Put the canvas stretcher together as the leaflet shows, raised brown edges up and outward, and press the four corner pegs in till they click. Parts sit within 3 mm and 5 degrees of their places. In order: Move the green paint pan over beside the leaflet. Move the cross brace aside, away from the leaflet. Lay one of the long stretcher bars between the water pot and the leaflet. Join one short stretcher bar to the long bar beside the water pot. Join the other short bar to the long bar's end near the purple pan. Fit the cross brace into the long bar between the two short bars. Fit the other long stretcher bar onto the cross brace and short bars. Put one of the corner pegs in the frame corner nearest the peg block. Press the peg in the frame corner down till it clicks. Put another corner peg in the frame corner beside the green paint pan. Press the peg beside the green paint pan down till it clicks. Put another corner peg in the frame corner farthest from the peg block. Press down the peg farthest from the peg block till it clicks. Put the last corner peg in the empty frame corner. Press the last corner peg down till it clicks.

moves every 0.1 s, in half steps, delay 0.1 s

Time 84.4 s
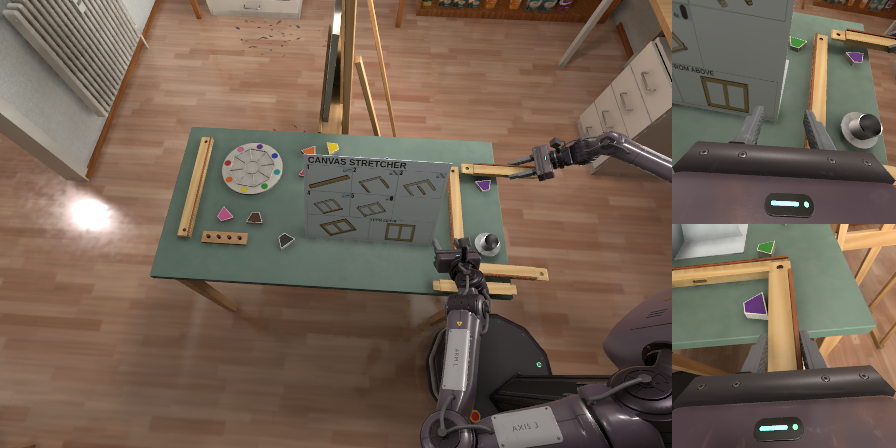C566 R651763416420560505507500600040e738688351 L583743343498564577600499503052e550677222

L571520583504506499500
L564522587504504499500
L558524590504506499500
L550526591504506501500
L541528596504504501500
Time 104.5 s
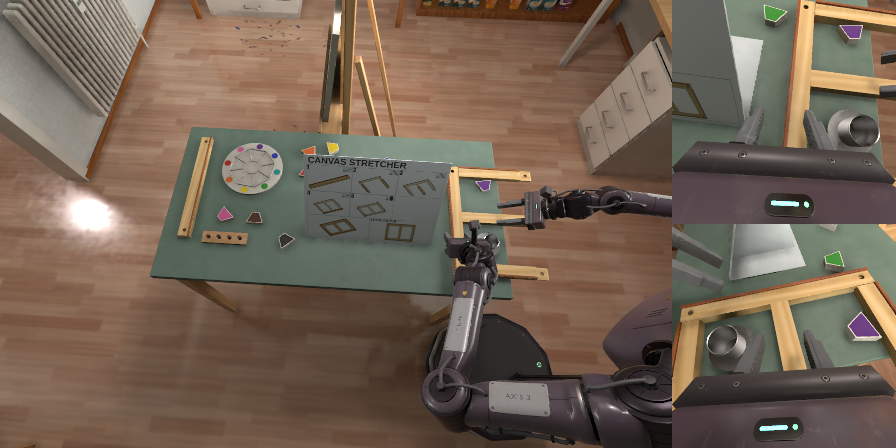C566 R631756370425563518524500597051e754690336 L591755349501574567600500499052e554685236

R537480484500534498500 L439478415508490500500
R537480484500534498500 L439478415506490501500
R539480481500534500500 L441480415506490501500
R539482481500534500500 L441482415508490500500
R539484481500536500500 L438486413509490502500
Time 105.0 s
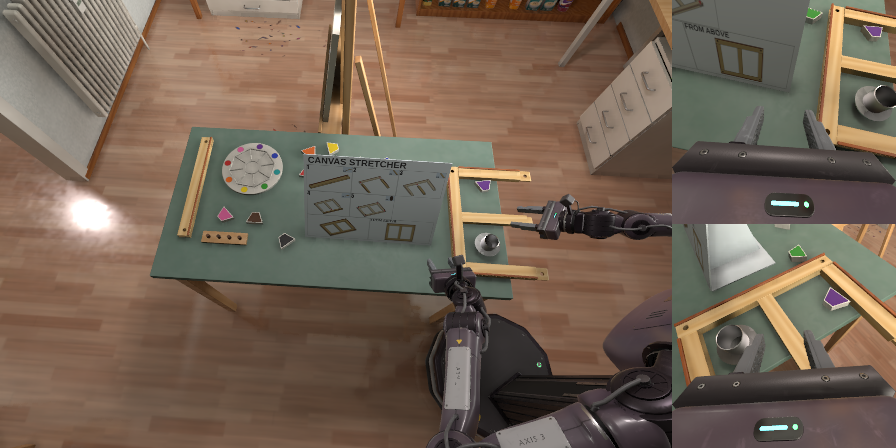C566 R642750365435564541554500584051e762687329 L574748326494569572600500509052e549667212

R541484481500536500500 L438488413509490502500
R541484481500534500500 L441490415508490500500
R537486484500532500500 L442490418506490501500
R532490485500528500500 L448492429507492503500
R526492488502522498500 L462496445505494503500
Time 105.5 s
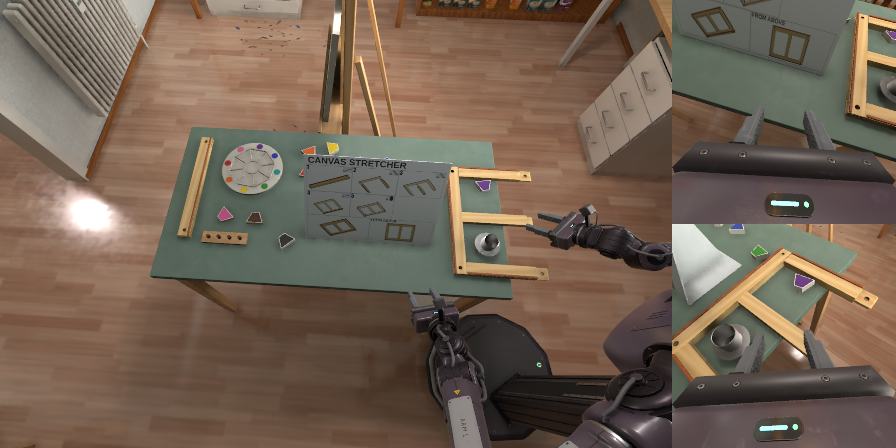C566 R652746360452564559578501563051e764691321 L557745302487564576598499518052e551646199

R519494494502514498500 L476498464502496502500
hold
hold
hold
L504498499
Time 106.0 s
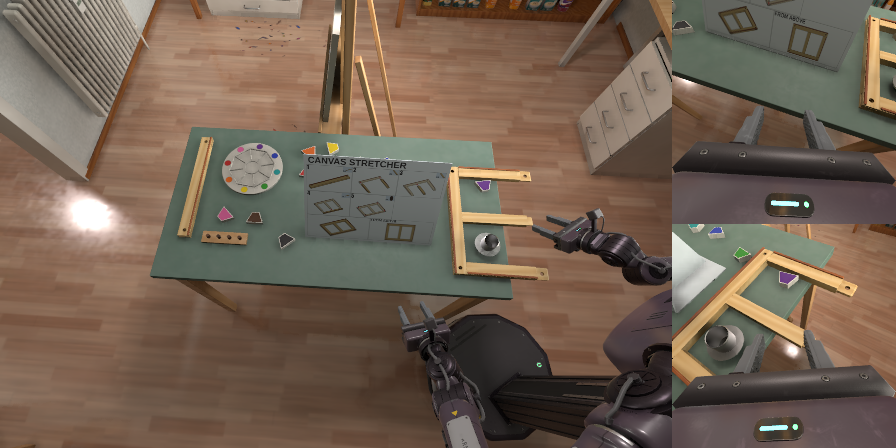C566 R656745358459565564584499554051e762695316 L551745294484562577598500521052e552641197

B499504500
B497515502
B493529504
B490540506
B489544506
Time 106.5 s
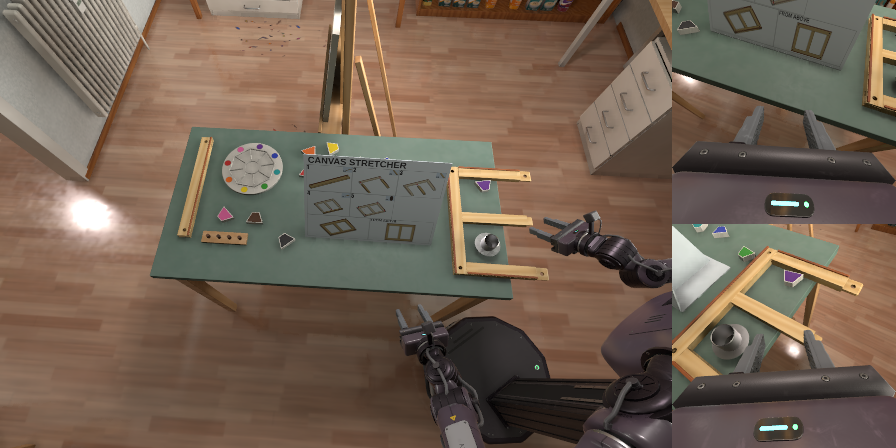C566 R652745355459565564584500554051e757695312 L548744290483562576598501522052e548641192

B490541505
B493531504
B496516502
B500504501
B504501500
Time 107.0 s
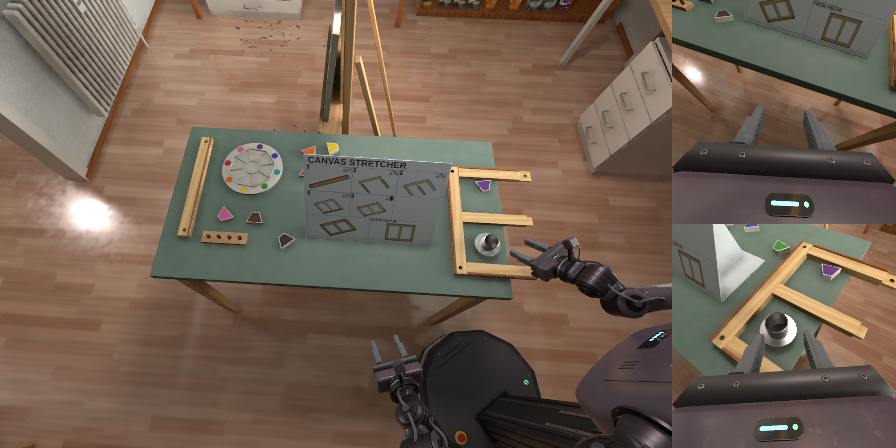C566 R634744338458565564583499556051e743695300 L531745271482562577597500523052e536641175

B508506501
B512512502
B516518503
L490504494 B519522503
B522526503
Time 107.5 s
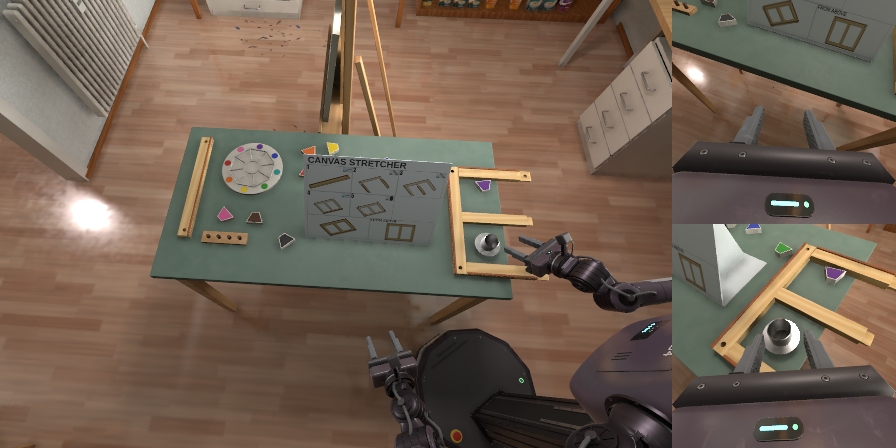C566 R629745341457565563583500556051e735695301 L526744274481562576597500524052e530641177

B526529503
B529531503
B532534504
B534538505
B537541506
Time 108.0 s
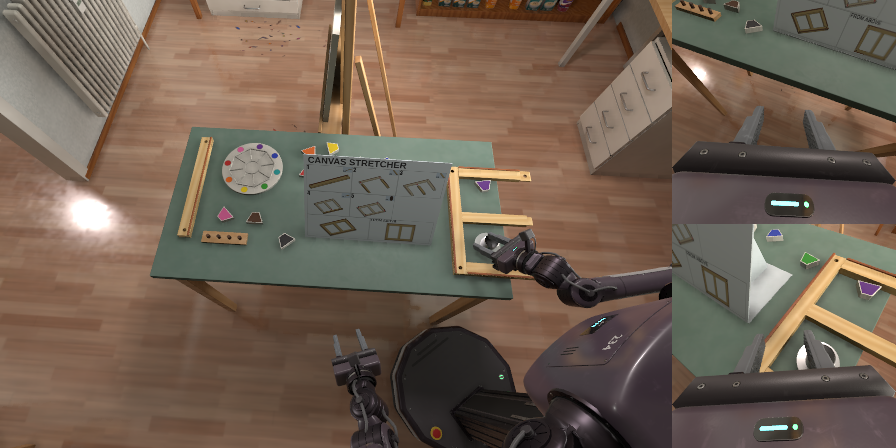C566 R606745344457565563582500557051e713695306 L503745275480562576597500525052e509641178

B540543506
B542546506
B543548505
B545549506
B547551506
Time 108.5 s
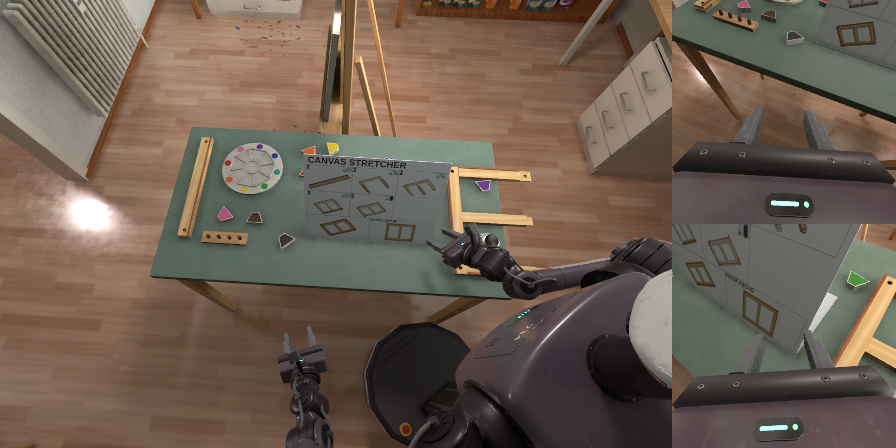C566 R570745348455565562581499559051e678695312 L469745277479562576596500527052e477641179

B547552507
B548553507
B549554507
B549554506
B548553506
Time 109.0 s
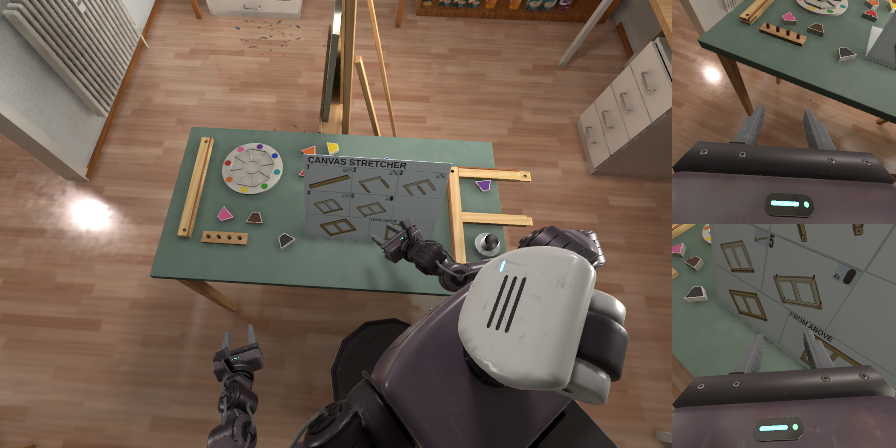C566 R528745351454565561579499561051e637695318 L429745277477562575596500530052e439641181

B548553507
B548552507
B547551507
B545550506
B543548506
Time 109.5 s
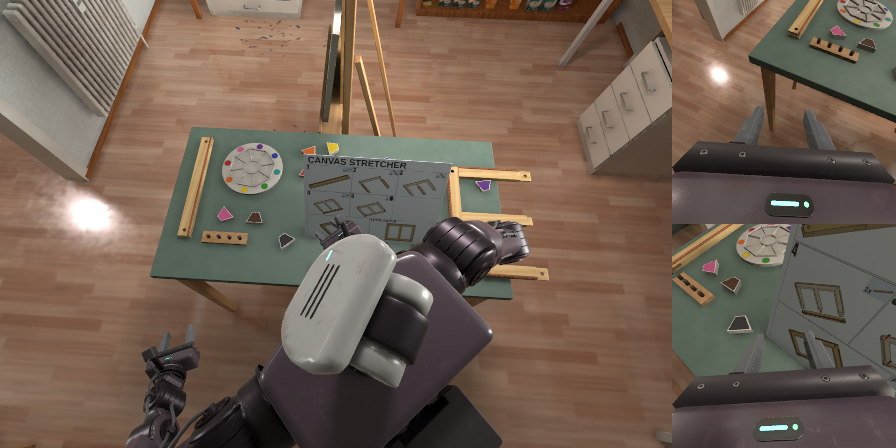C566 R486745353452565559578499563051e596695323 L389745277475562574595500532052e402641181

B541546506
B540543506
B537541505
B535538504
B532535504
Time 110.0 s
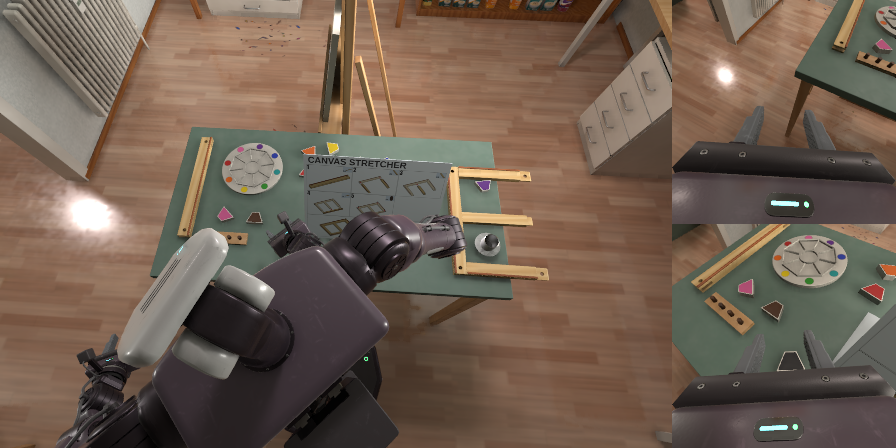C566 R450745354451565558576499565051e561695326 L355745276473562574594500534052e370641180

B529531504
B525528504
B522524503
B519521503
B516517502
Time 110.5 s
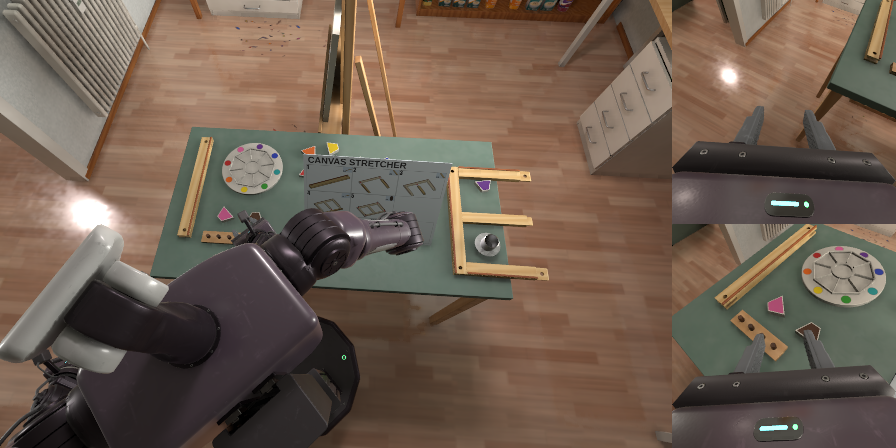C566 R426745354450565558575499566051e537695328 L331745275472562573593500535052e348641179

B512513501
B508508501
B504504501
hold
hold
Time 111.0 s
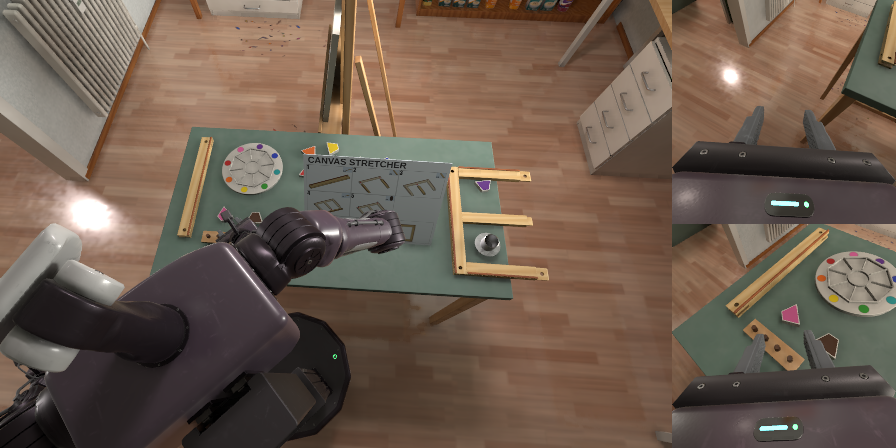C566 R416745355450565557575499566051e528695329 L323745275472562573593500536052e340641179

hold
hold
hold
R485502516500508500500 L495500503500498500500
R468504533500518502500 L491500506500496500500
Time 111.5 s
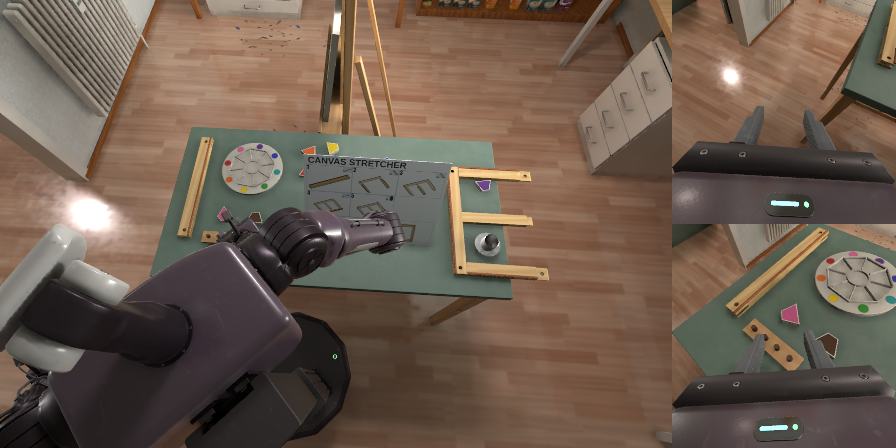C566 R417745354450565557575499566051e528695329 L323745275472562573593500536052e340641179

R453508547502524502500e416562489
R440514556502530500500e389556518 L498498502
R433516561500534500500e372542540
R432518564500534502500e370530532
R434520565502534502500e372522513
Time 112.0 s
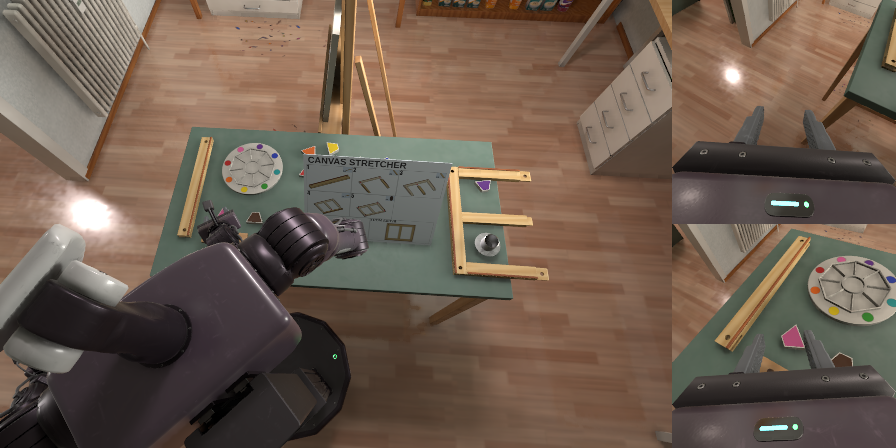C566 R402748368465564568589499546051e503709331 L321745276470562573593500538052e339642179

R437522561502534500500e374508515
R437526559500534500500e376490525
R436528563500534502500e382480521
R440530562502532502500e387480498
R446530555502528500500
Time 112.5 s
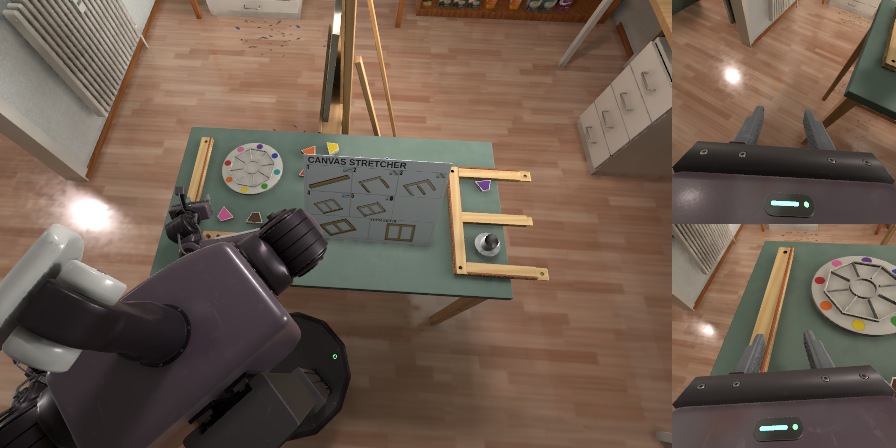C566 R383755385488563577599500515051e469709336 L321745275470562573593500538052e339642179

R459524539500522500500
R473518526500516500500
R489512515500508500500
hold
hold
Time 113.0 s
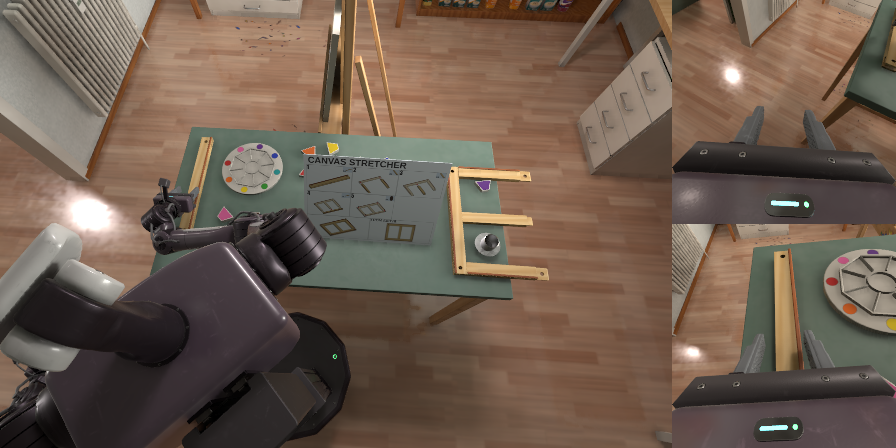C566 R372761396504562579600499496051e447704331 L321745275470562573593500538052e339642179

hold
hold
hold
R504498499 L504498499
hold
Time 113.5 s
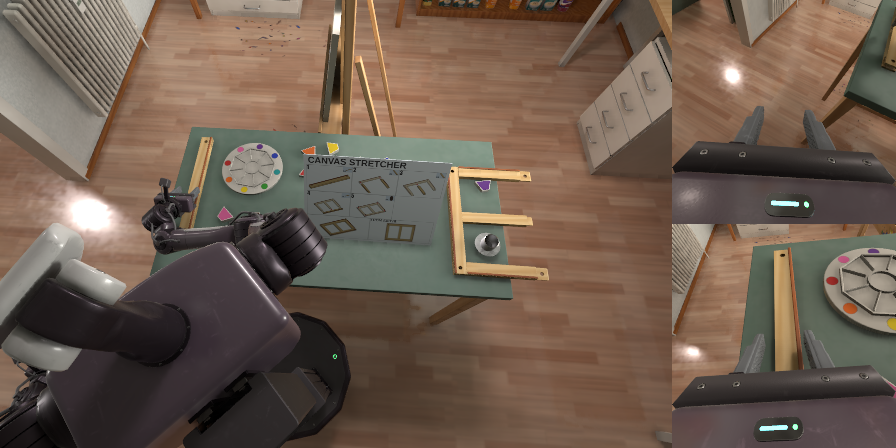C566 R373761396503562579600499496051e448704331 L321745276470562573593500538052e339642179

R506498499
hold
hold
hold
R506518507500502500500
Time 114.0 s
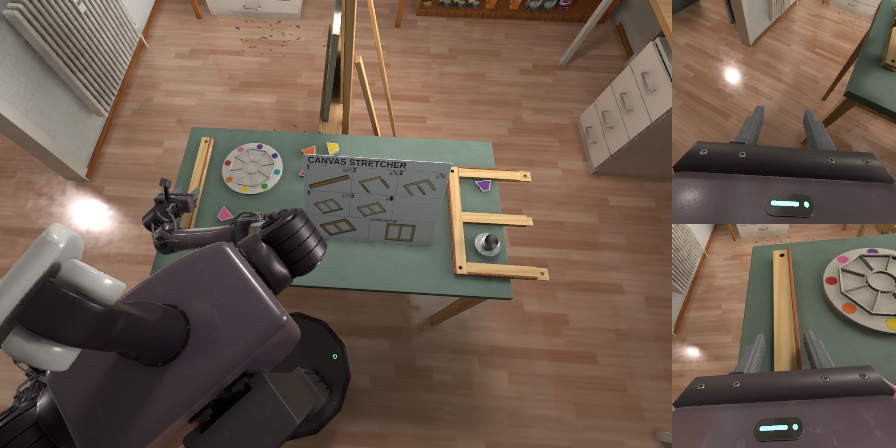C566 R373761396503562579600499496051e448704331 L322745275470562573593500538052e339641179

R509536514498502502500
R509540512498502502500
R505532503 L504498501
R502518500
hold
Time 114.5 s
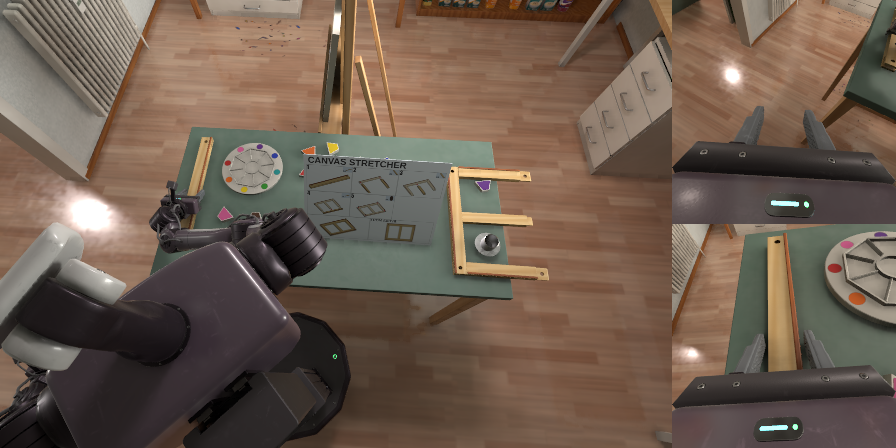C566 R374770398504562578600500495051e446704329 L322745276470562573593500538052e339642179

hold
R504498499500500500460
R504498499500500500460
R502498500500500500460
hold
R502496500500500500460
R504496499500500500490
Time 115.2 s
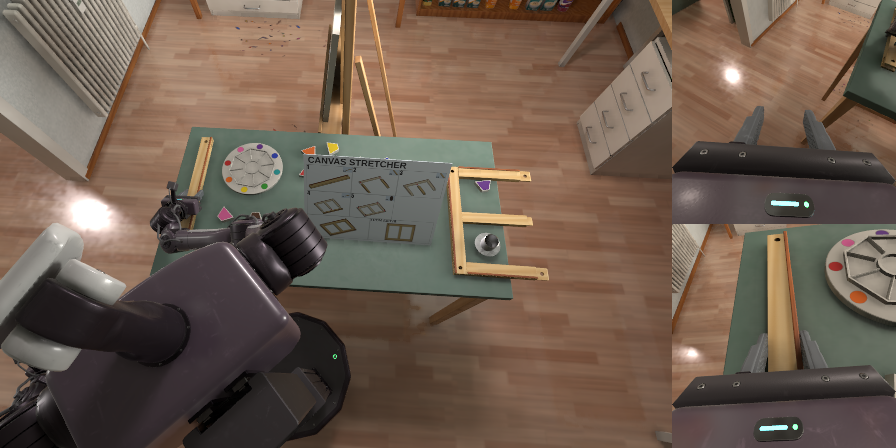C566 R374770398504562578600500495040e446704329 L322745276470562573593500538052e339642179

R504498499500500500490
R504498499500500500490
hold
hold
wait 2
R502470500500498502500 L521496512500502500500
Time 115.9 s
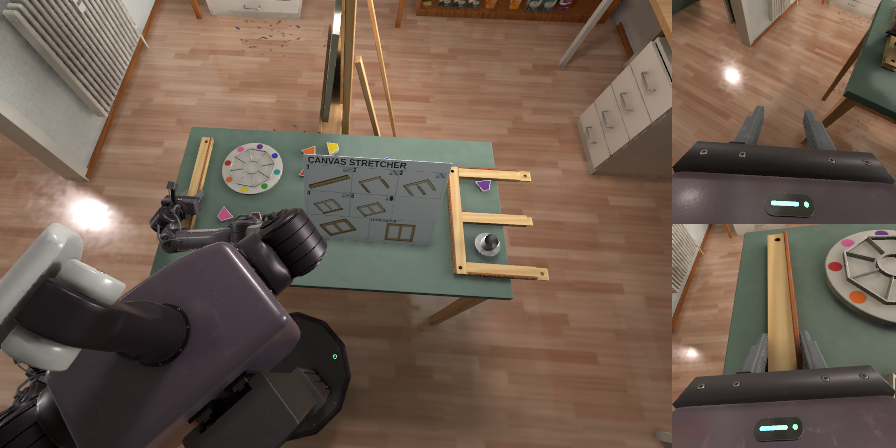C566 R374770398504562578600500495040e446704329 L322745276470562573593500538052e339642179

R504442501500496502500 L542492526500506500500
R515428501500486500500 L562492540500510500500
R524426499500474500500 L574492550498512500500
R528438498500466500500 L583494554498512500500
R530450498500462500500 L585498553498512498500
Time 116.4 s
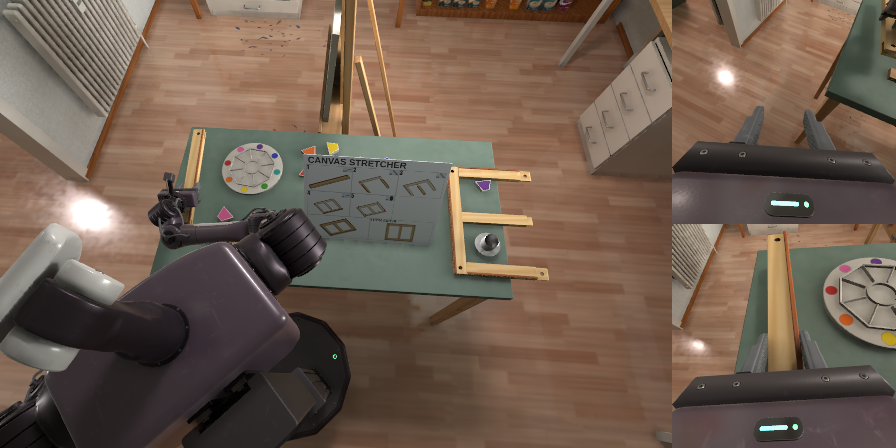C566 R376756398495563578600501506040e459706336 L333744284475562574595500531052e339646180

R530452498500462500500 L581504552498512498500
R532452495500462500500 L572504548498510500500
R532450495500462502500 L559504536498508500500
R536448494500462502500e590508464 L542504526500506500500
R538446494500462502500 L523504513500504500500
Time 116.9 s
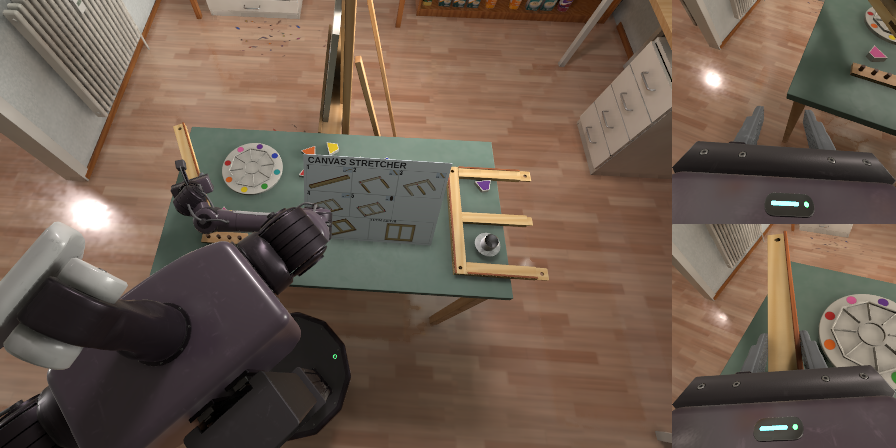C566 R384743397468563570591500542040e488709338 L353744297483564575598500522052e337661185

R540446494500462502500
R541444493500464500500
R544444495500466500500
R546446496500466500500
R550446495500468500500e503500497 L502498500
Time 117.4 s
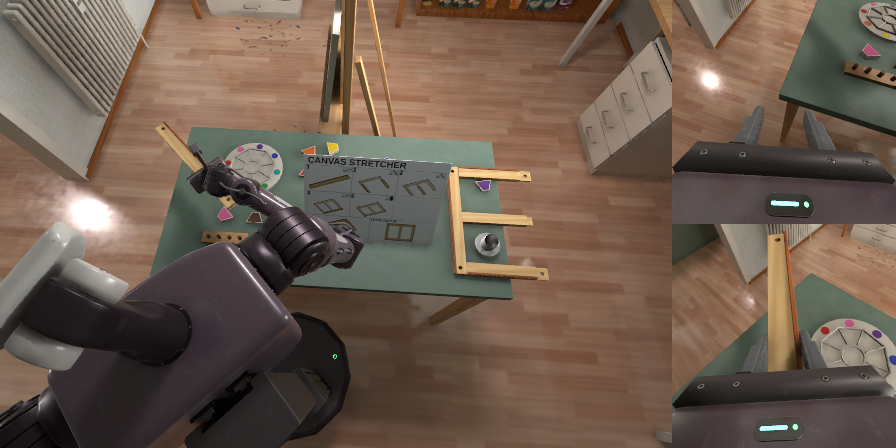C566 R395728395445563554571501571040e503711323 L356745299484564575598500520052e337663186

R554440493500470500500e513486532
R564432494500468498500e519476551
R574424494498468498500e547454568
R580420493498472498500e583426574
R580420493498476498500e599410559
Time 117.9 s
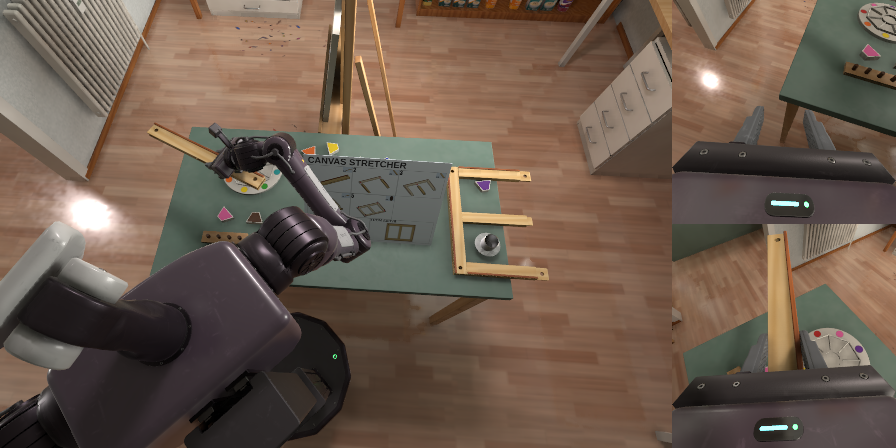C566 R411711393431564535546500589040e510706330 L356745299484564575598500520052e337663186

R578422493498482500500e593406535
R571428495500490500500e577418516
R554442495500494500500e552442505
R536458498e531464500
R517478503e514482499
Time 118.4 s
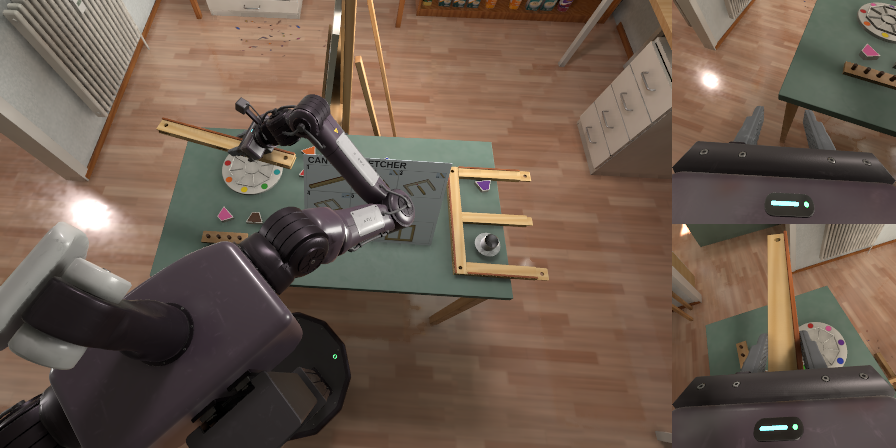C566 R432692391428565524532501595040e532685338 L357745299484564575598500520052e337663186

R504492501
hold
hold
hold
hold
R499496496 L501500496
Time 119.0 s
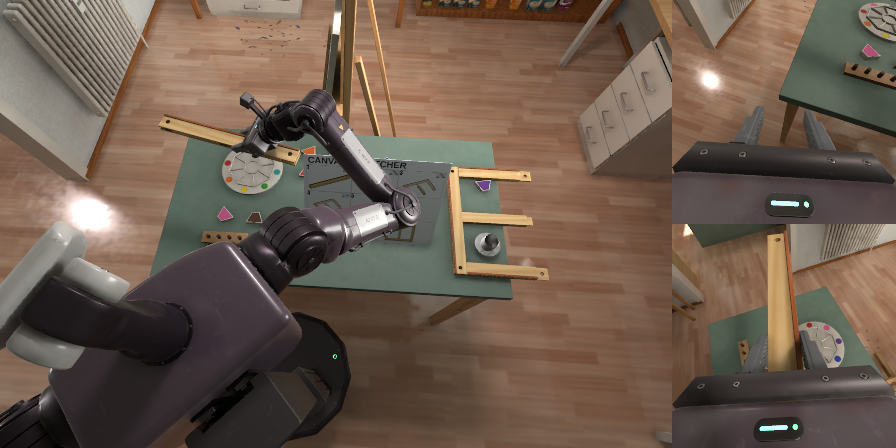C566 R434690392428565524532501595040e534683338 L356745299484564575598500520052e337663186

hold
hold
R500498498
B499497498
B496491492
B493484484
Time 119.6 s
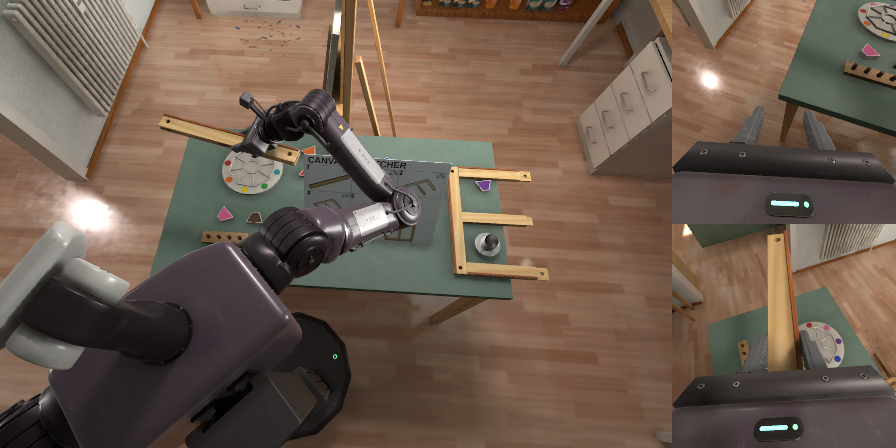C566 R434690392428565524533501594040e534682338 L357745300485564575598500520052e338663186

B490476476
B487469469
B484462463
B481457457
L502498498500500500500 B479452452
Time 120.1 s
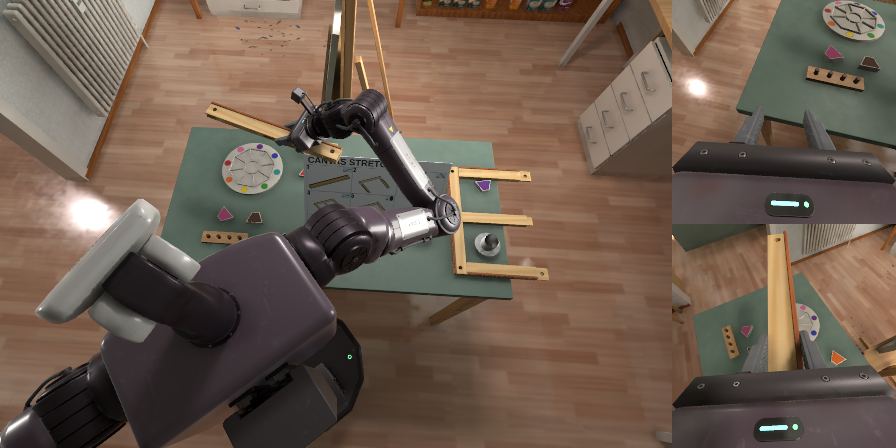C566 R467690398431565532543501590040e557683333 L380745315494564576600500508052e346663202

B476447447
B474443444
B473441441
B472440439
B472439437
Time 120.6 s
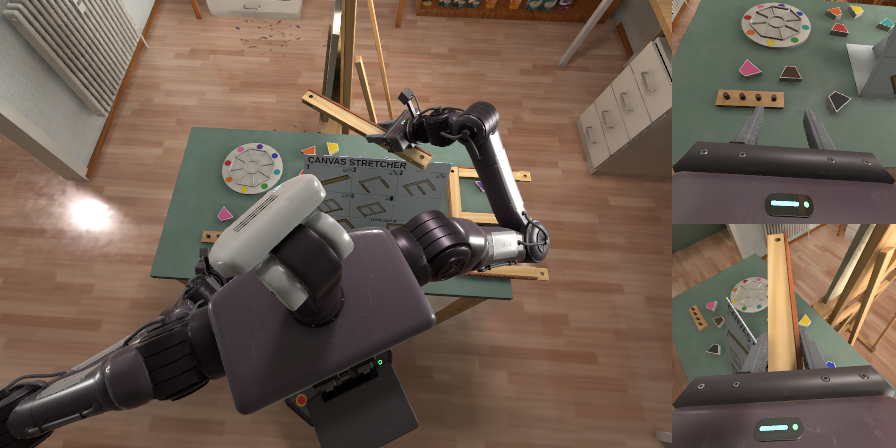C566 R531690399439565546561501579040e603683318 L428745336510564576599500487052e370663232

B472438437
B472439439
B472441441
B474443443
B476447447
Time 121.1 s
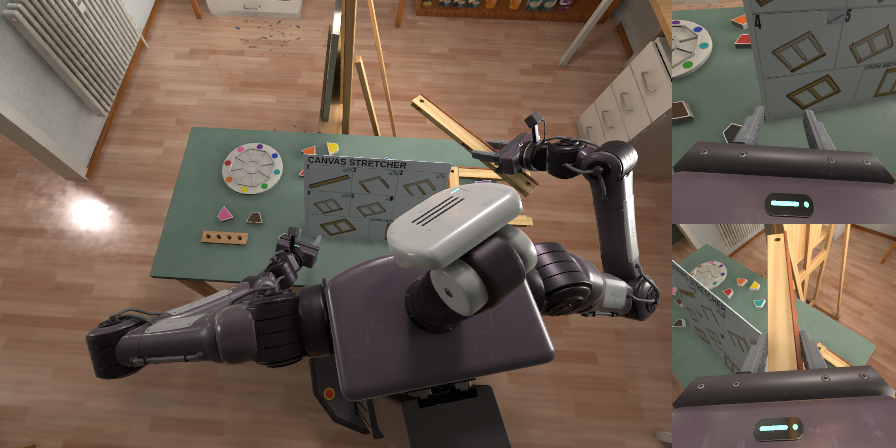C566 R599690385452565559578501562040e650683288 L484745348527564572593500464052e404663260

B478451451
B481457456
B484463462
B487469469
B490475476
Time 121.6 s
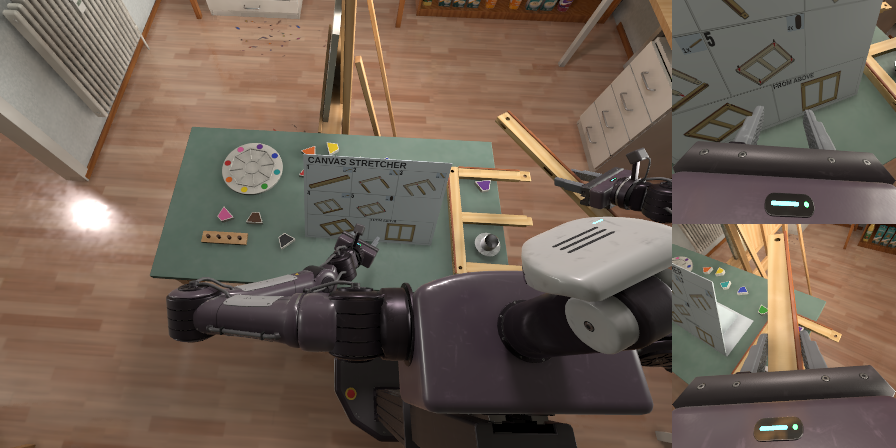C566 R645690364463565567588501548040e681682259 L526745347539564566586500449052e433663276

B493482483
B496490490
hold
hold
R500520500500504500500e496502482 L507482486 B500500500
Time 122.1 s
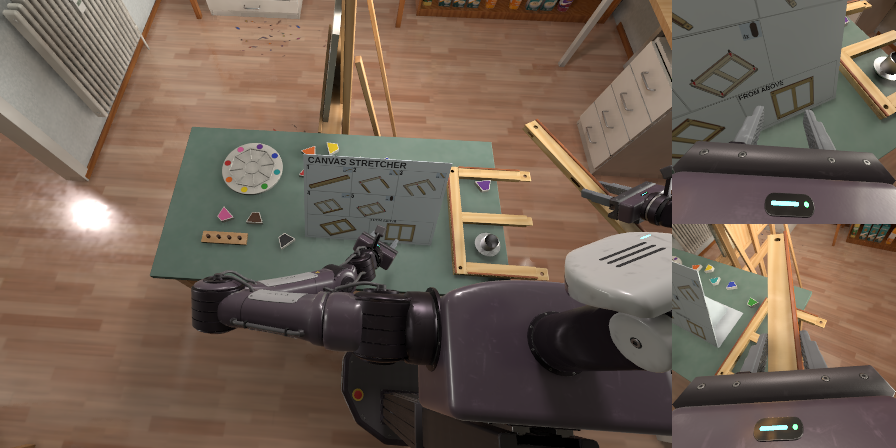C566 R657690357466565568590501544040e690682249 L537745346542564564583500445052e443663280

R512546499502510500500e488504464 L527460472500498500500
R524568499502514502500e475520458 L554446466500494500500
R529580500502518502500 L578444473502490500500
R526590505502520500500 L591458495504486499500
R524594505502520500500 L596476518504482499500
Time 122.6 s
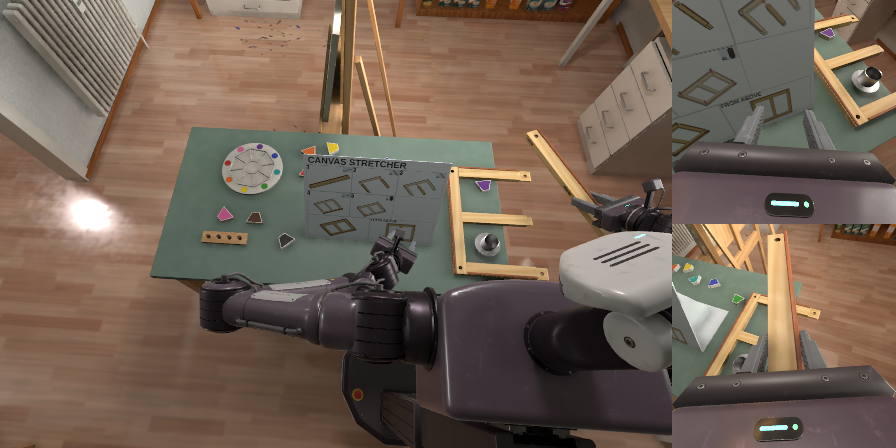C566 R662706358474564572594501533040e685686240 L550734341539563567586500450052e445669281

R524596505502520500500 L595494533502480500500
R524596505502520500500 L593504541502478498500e640622562
R524594505502520500500 L594512545502478498500e642576590
R525594503502520500500 L591516550504480499500e637536604
R523594503502518500500 L586520555504480499500e627508597
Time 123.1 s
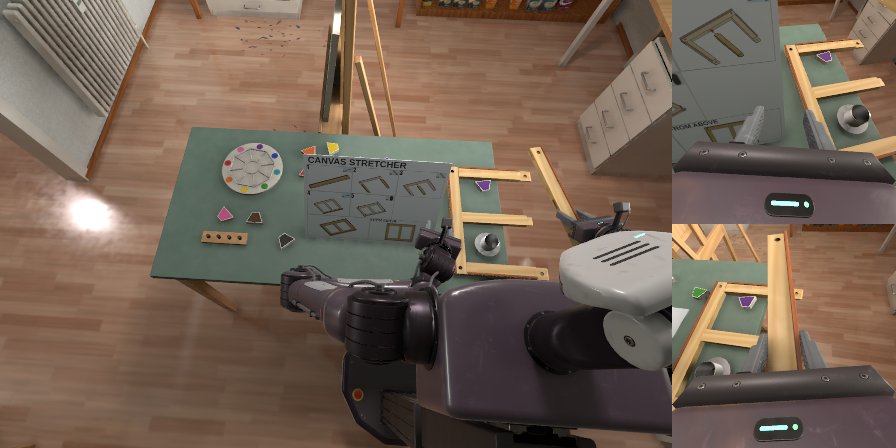C566 R669734360488563576599501514040e672696232 L576734351526562574594500467052e478702295

R521592504502518500500 L582524558502480500500e613492580
R519586504504518499500 L575528562502480498500e598488555
R519580502504518499500 L567534565503480497500e587500522
R515564501502514498500 L558546569504482499500
R508544500502510498500 L546554570502486500500
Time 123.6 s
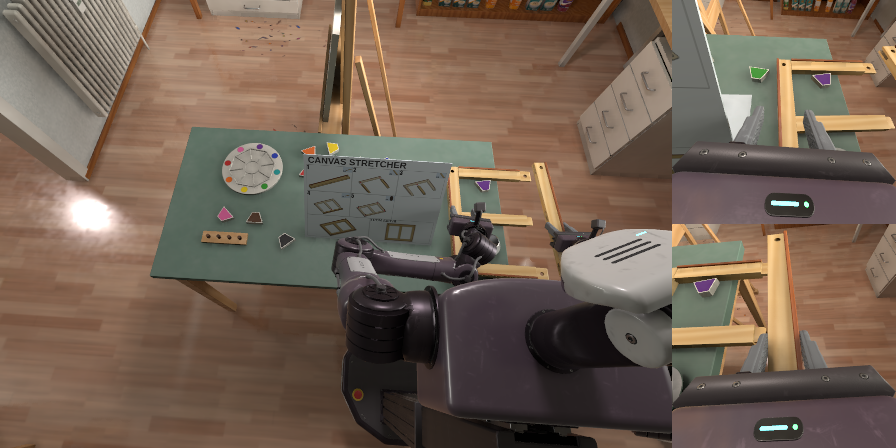C566 R675759361502562578600500497040e661703232 L598743369511559580599500486052e508702314

R504522499 L523564569500490498500
L504568565500492498500
L490560549
L485546534
L487526515
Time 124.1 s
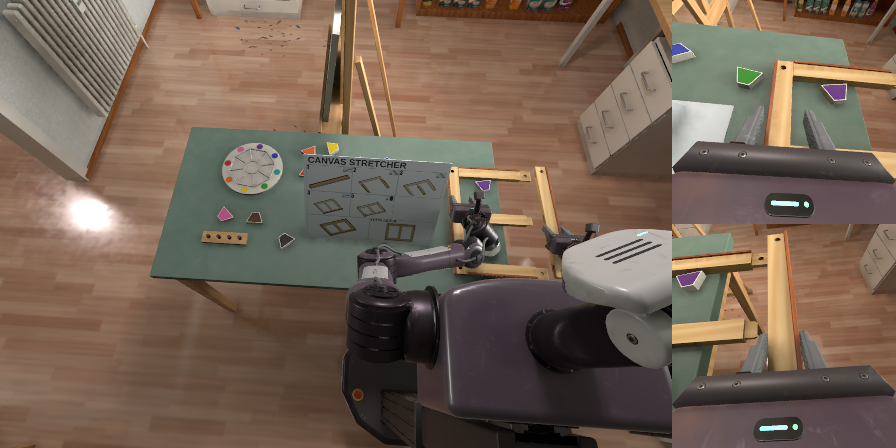C566 R676763362505562578600499494040e659705233 L603759387504559581600500494052e523706308

hold
hold
hold
L498520500
L497540503
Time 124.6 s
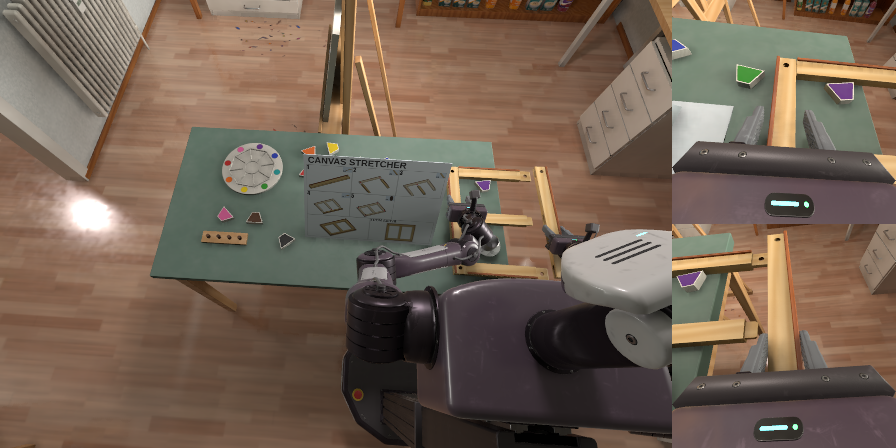C566 R676763361505562578600499494040e659705233 L602761388505559581600500494052e523706308

L497540503
L498530500
L500516498
L498504498
hold
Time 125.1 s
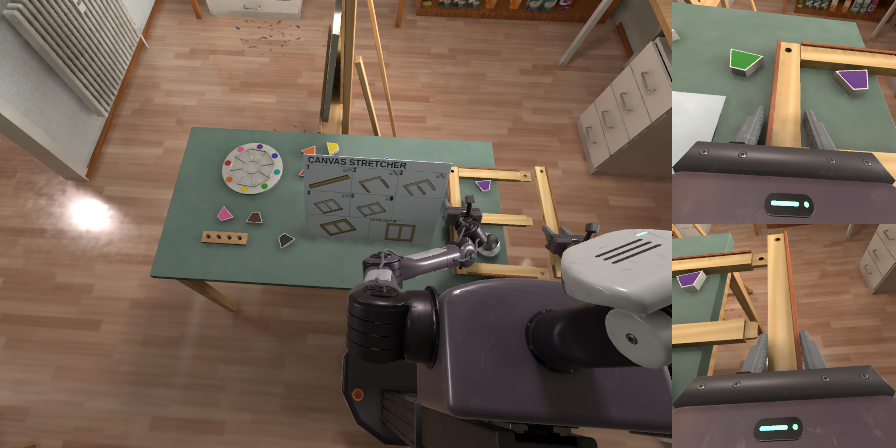C566 R676763362505562578600499494040e659705233 L602770389505559581600500494052e526707306

L498498498500500500460
L500498498500500500460
L500498498500500500460
hold
hold
L498496498500500500460
